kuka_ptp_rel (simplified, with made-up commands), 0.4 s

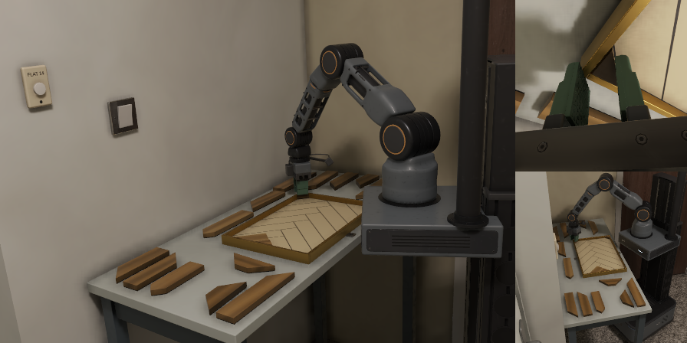R joints 46 48 96 0 36 113, 396 -348 42, 0 0 -100, -37 93 -1, 27. Torso joints 533. Base. Camera 145 1382 602, 22 -94 -27, -98 -21 -7

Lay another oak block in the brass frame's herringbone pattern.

PTP_REL {A1 3.44, A2 -2.29, A3 0.42, A4 0.08, A5 1.89, A6 -7.03}
GRIP(58.4)
